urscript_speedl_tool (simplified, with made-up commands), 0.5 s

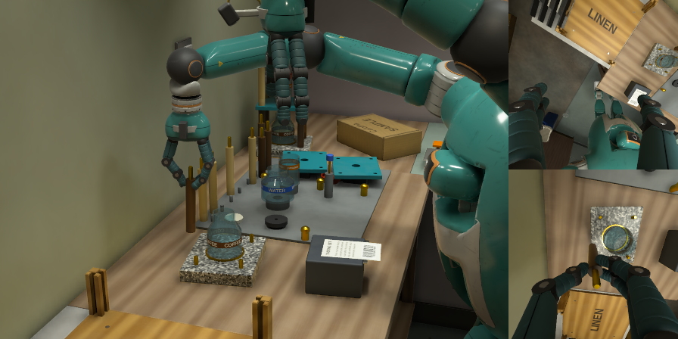R -137 508 1329, -1 100 0, 99 1 -13, 9, tips 0 -14 145, 12 11 147, -12 14 147. L 35 235 919, 0 100 0, -16 0 99, 126, tips 0 75 145, 12 -74 147, -12 -74 147. Base. Camera 703, 0 34 94, 100 1 0

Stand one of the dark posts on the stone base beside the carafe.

right: speedl(in_tool([-0.055, -0.007, 0.030, 0.00, 0.00, 0.00]), a=5)
right: rq_move(255)
right: set_thumb([0.000, 0.000, 0.000])
right: set_index([0.000, 0.000, 0.000])
right: set_middle([0.000, 0.000, 0.000])
left: speedl(in_tool([0.000, 0.000, 0.000, 0.00, 0.00, 0.00]), a=5)
left: rq_move(0)
left: set_thumb([0.000, 0.000, 0.000])
left: set_index([0.000, 0.000, 0.000])
left: set_middle([0.000, 0.000, 0.000])
set_base([0.000, 0.000, 0.000])
